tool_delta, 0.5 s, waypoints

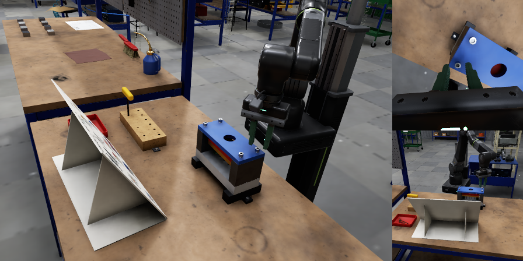R 198 445 706, 0 100 0, -90 0 44, 30. Base. Camera 624, 3 51 86, 100 -6 0

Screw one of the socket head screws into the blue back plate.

R500500511500500503478 B500500500
